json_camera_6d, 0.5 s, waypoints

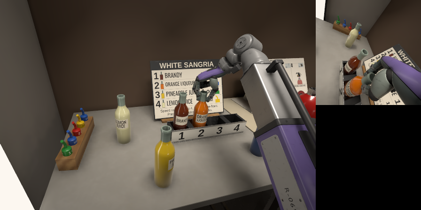R 180 -29 673, -3 89 46, -88 -24 40, 20, tips 15 29 122, 24 63 123, 7 65 123, -8 29 64, -17 31 56. Base. Camera 466, 3 -88 -46
{"arm": {"position": [0.180, -0.029, 0.673], "rotation": [-0.469, 0.399, -0.788, -0.883, -0.238, 0.405], "gripper": 0.020, "thumb": [0.015, 0.029, 0.122], "index": [0.024, 0.063, 0.123], "middle": [0.007, 0.065, 0.123], "ring": [-0.008, 0.029, 0.064], "little": [-0.017, 0.031, 0.056]}, "base": [0.000, 0.000, 0.000]}

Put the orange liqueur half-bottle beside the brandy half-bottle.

{"arm": {"position": [0.180, -0.027, 0.674], "rotation": [-0.469, 0.399, -0.788, -0.883, -0.237, 0.406], "gripper": 0.022, "thumb": [0.015, 0.028, 0.122], "index": [0.024, 0.064, 0.123], "middle": [0.007, 0.066, 0.123], "ring": [-0.008, 0.029, 0.063], "little": [-0.017, 0.031, 0.057]}, "base": [0.000, 0.000, 0.000]}
